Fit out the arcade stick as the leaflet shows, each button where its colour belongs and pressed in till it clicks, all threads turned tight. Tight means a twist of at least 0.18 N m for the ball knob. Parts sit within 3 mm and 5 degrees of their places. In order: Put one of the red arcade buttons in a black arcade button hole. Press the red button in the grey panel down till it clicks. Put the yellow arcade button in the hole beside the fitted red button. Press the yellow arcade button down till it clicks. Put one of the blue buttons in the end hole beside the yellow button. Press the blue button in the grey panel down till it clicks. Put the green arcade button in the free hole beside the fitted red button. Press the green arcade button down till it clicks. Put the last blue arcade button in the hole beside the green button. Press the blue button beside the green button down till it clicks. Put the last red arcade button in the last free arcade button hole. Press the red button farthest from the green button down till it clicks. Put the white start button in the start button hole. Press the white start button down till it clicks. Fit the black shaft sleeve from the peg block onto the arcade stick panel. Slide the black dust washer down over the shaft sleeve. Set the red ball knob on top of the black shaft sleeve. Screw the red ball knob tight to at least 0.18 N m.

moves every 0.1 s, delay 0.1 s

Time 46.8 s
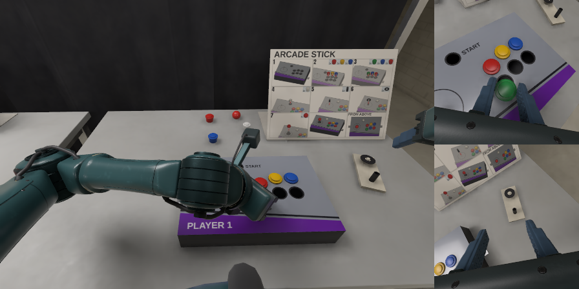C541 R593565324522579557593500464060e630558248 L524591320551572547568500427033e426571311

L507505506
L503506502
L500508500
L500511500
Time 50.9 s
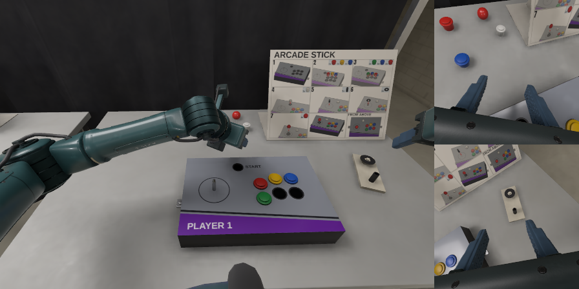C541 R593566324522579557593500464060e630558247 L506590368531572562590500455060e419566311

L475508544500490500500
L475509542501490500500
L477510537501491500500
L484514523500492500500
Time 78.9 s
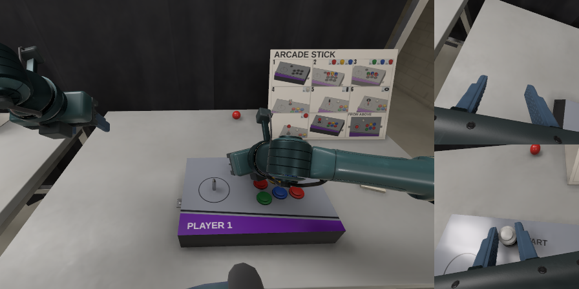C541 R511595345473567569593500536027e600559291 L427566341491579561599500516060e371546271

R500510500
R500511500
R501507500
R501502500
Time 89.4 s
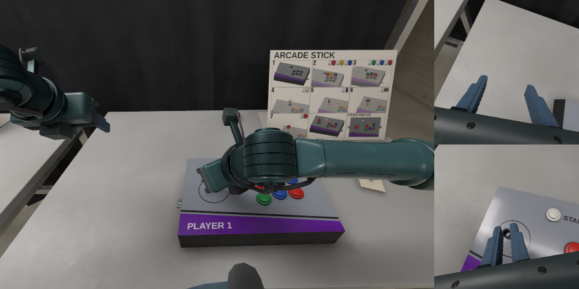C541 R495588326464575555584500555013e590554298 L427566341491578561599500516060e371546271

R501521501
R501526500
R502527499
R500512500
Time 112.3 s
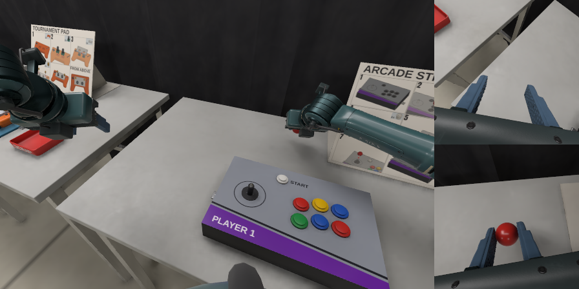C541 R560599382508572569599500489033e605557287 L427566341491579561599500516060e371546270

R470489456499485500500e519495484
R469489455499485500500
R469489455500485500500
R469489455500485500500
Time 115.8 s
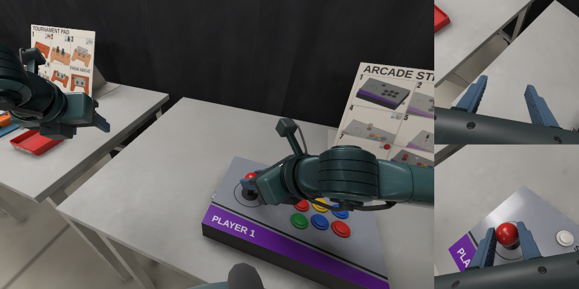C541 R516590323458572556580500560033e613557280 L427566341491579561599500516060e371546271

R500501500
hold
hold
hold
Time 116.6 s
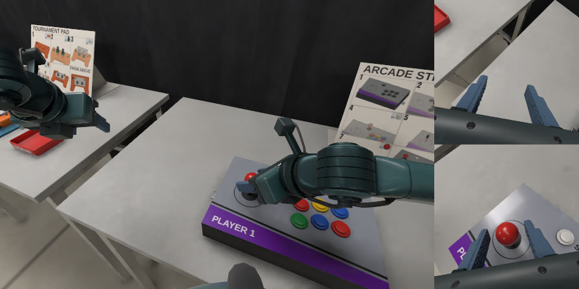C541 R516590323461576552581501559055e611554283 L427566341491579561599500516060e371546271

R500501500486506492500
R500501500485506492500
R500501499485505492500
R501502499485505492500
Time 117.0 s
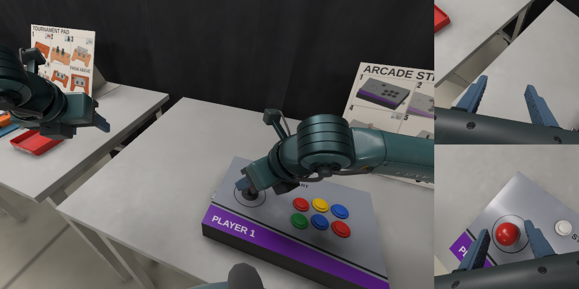C541 R516591323475589537586503551055e603549290 L427566341491579561599500516060e371546271

R501501499484506492500
R501501499484506492500
R500500499485506492500
R500501498486506492500
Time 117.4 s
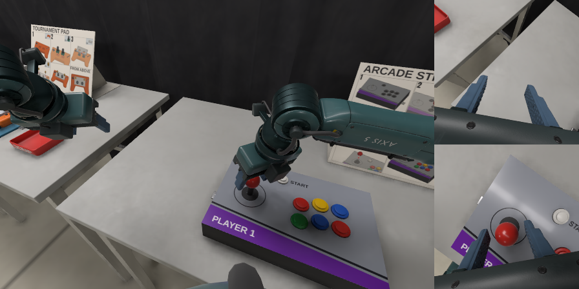C541 R517591323489598517590503543055e595546296 L427566341491579561599500516060e371546271

R500500498488505493500
R500500499491503495500
R500500500494502497500
R500500500
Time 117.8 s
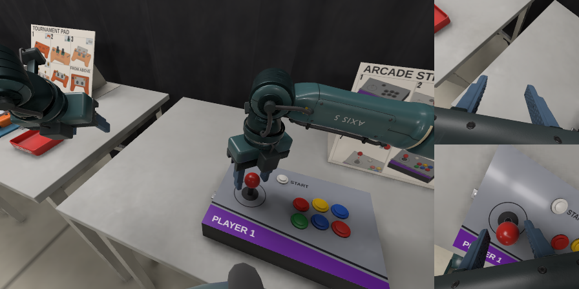C541 R517591322499600501593500537055e589545299 L427566341491579561599500516060e371546271

hold
hold
R501500500500500500460
R500500500500500500460
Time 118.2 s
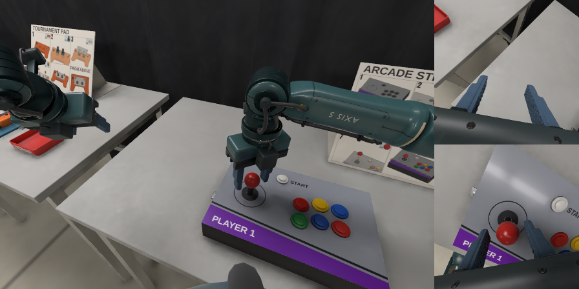C541 R517591322500600499593500537052e589545300 L427566341491579561599500516060e371546271

R500500500500500500460
R500500500500500500460
R499500500500500500465
hold
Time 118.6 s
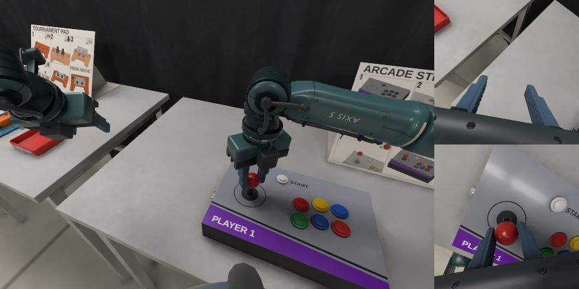C541 R517591322500600499593500536033e588545300 L427566341491579561599500516060e371546271

hold
hold
R499500500500521501500
R499500500500542501500
R499500500500549500500
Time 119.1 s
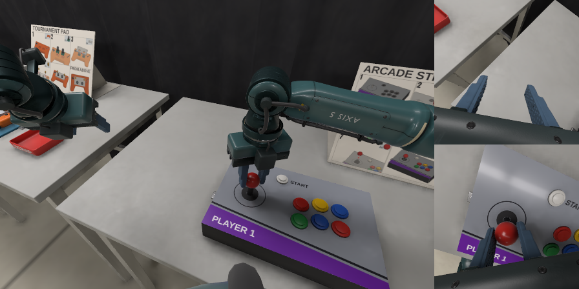C541 R517591322500600500600500507033e589545299 L427566341491579561599500516060e371546271

R499500500500550500500
R499500500500550501500
R499500500499550501500
R498500500499550501500
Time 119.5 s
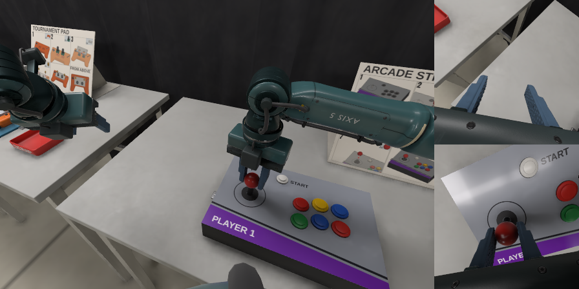C541 R517591322500600500570500429033e589546299 L427566341491579561599500516060e371546271

R498500500500550501500
R498501500500549500500
R498501500499546500500
R498501500500528501500
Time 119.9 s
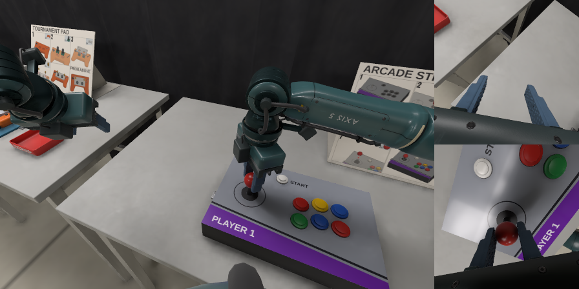C541 R517591322500600500514500401033e588547300 L427566341491579561599500516060e371546271

R498500500500510501500
hold
hold
R500500500500500500500
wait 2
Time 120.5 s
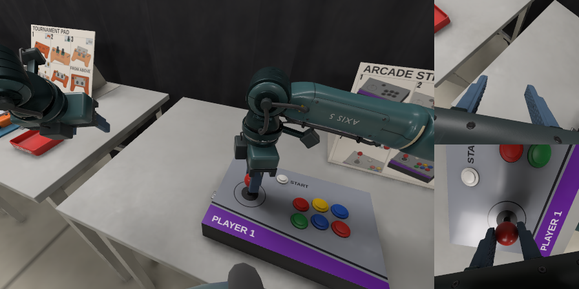C541 R517591322500600500504500400033e589547299 L427566341491579561599500516060e371546271

hold
R500500500500500500510
R500500500500500500509
hold
hold
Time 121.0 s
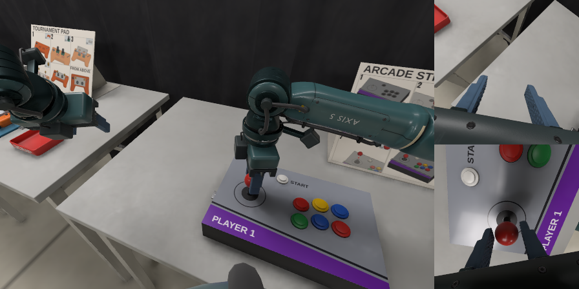C541 R517591322500600500504500400042e589547299 L427566341491579561599500516060e371546271

R500500500500498500500
R499500500500481500500
R498500500500460500500
R499500500500449500500
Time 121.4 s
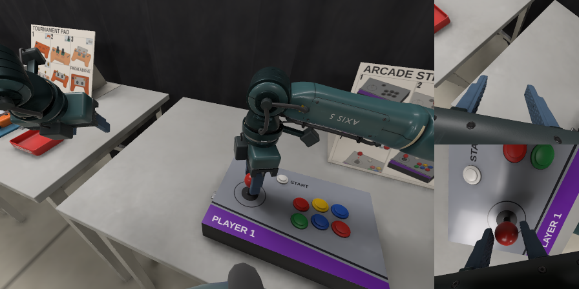C541 R517591322500600500525500403042e588546300 L427566341491579561599500516060e371546271

R500500500500446500500
R500500500500446500500
R500500500501447500500
R499500500501447500500
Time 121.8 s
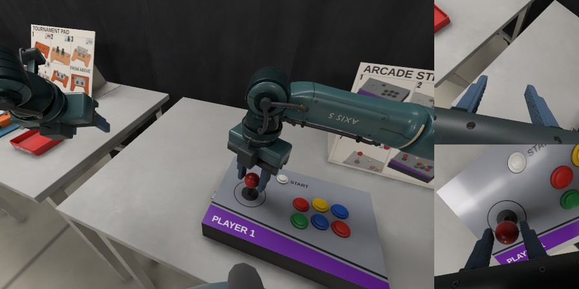C541 R517591322500600499587500451042e588546300 L427566341491579561599500516060e371546271

R500500501500447500500
R500500500500447500500
R500500500500446500500
R500500500501447500500
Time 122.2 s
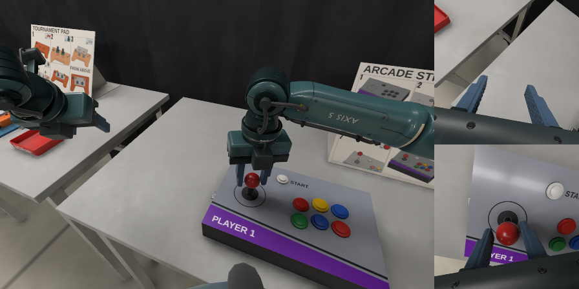C541 R517591322500600500595500530042e588546300 L427566341491579561599500516060e371546271

R500500500501447500500
R500500500500446500500
R500500500500446500500
R500501500500447500500
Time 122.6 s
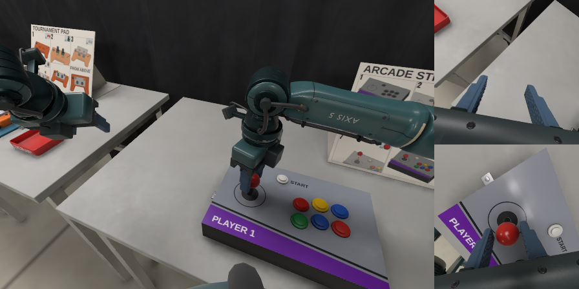C541 R517591322500600500534500594042e588545300 L427566341491579561599500516060e371546271

R500500500501447500500
R500500500501447500500
R500500500500446500500
R500500500500447500500
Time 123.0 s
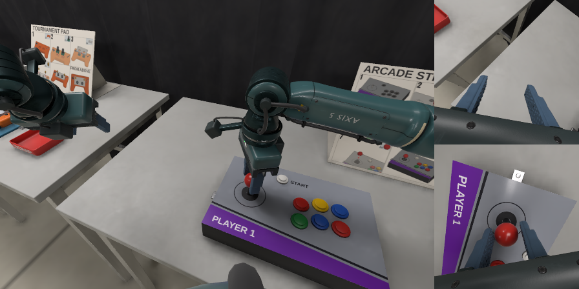C541 R517591322500600500465500594042e589545300 L427566341491579561599500516060e371546271

R500500500500446500500
R500500500501446500500
R500500500501447500500
R500500500500447500500
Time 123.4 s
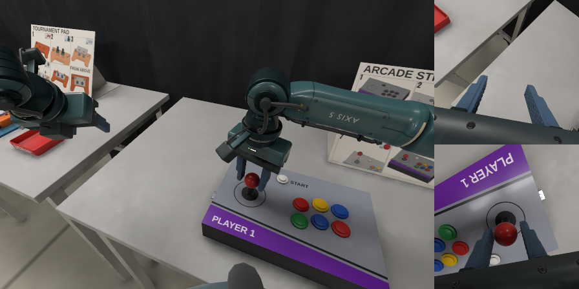C541 R517591322500600500407500538042e589545299 L427566341491579561599500516060e371546271

R500500500500447500500
R500500500501446500500
R500500500501447500500
R500500500501446500500
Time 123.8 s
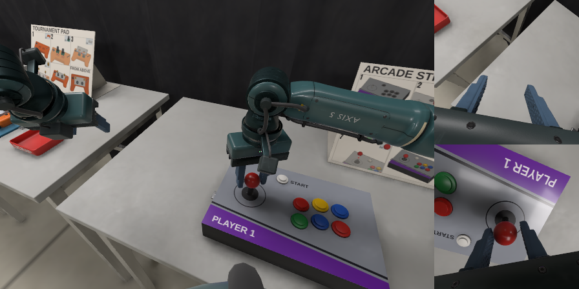C541 R517591322500600500409499459042e589545299 L427566341491579561599500516060e371546271

R499500500500447500500
R500500500500465499500
R500500500500487500500
hold
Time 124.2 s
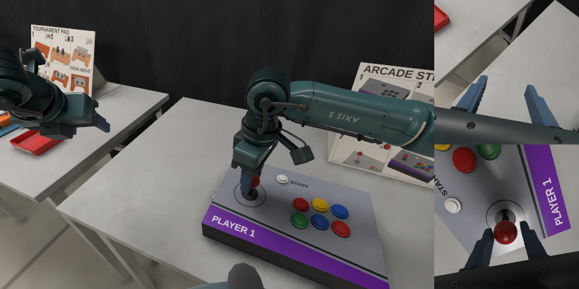C541 R517591322500600499449499414042e589545300 L427566341491579561599500516060e371546271

R500500500500500500500
R500500500501500500460
R500500501501500500460
R500500500500500500460
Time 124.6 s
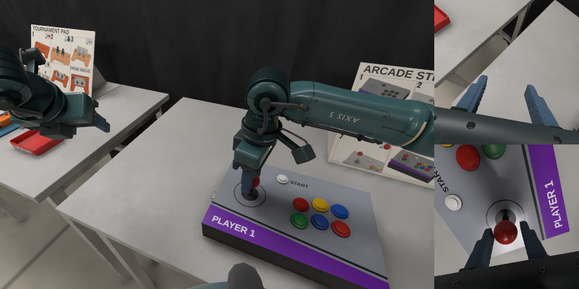C541 R517591322500600500450500413037e589545299 L427566341491579561599500516060e371546271

R499500499499500500490
R499500499499502500490
R499500499499518500490
R499500499499539500490
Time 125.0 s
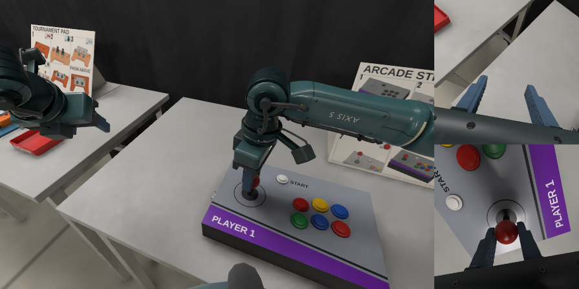C541 R517591322500600500441500420033e588545300 L427566341491579561599500516060e371546270

R499500499499551500500
R499500499499554501500
R499500499499554501500
R498500498499553501500e500499500
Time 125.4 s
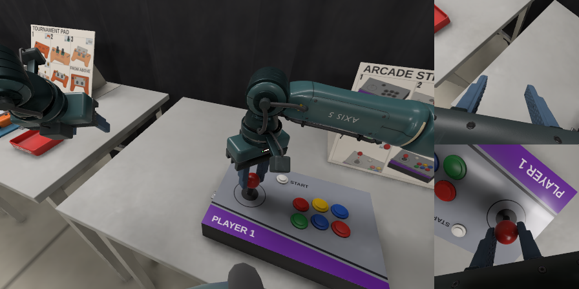C541 R517591323500600500403501476033e588545300 L427566341491579561599500516060e371546270

R498500498499542501500
R497500498499528501500
R497500498499520501500
R497500498499518501500
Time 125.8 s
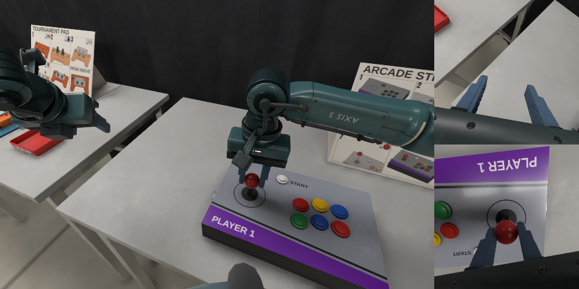C541 R517592323501600500406501534033e588545300 L427566341491579561599500516060e371546270

R497500498500518501500
R497500499500518501500
R497500499499518501500
R496500499500518502500
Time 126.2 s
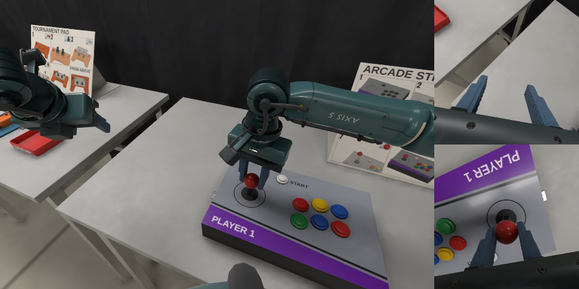C541 R517592323501600500416501555033e588545300 L427566341491579561599500516060e371546270

R496500499500518501500
R496500499500518501500
R496500499500518502500
R496500499500518502500
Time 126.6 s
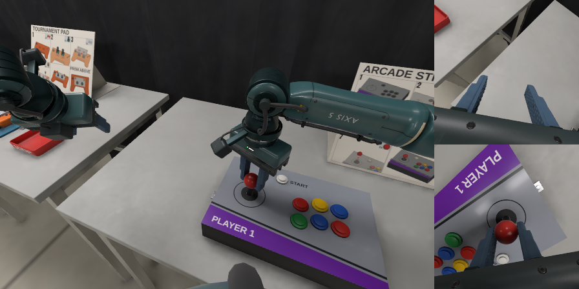C541 R517592323501600500434501575033e588545300 L427566341491579561599500516060e371546270

R496500499500518501500
R496500499500518501500
R496500499500518502500
R496500500500518502500
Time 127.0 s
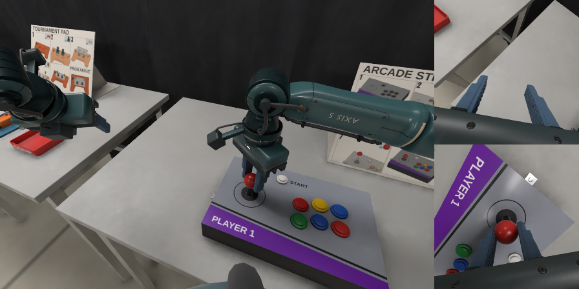C541 R517592322501600500457501590033e588545299 L427566341491579561599500516060e371546270

R495500500500518501500
R495500500500519501500
R495500500500530502500
R495500500500544502500
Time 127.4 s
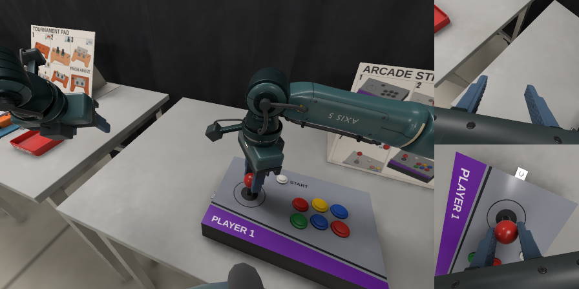C541 R517592322501600499486501599033e588546300 L427566341491579561599500516060e371546271

R495500500500552501500
R495500501500553501500
R496500501500542501500
R496500502500527501500
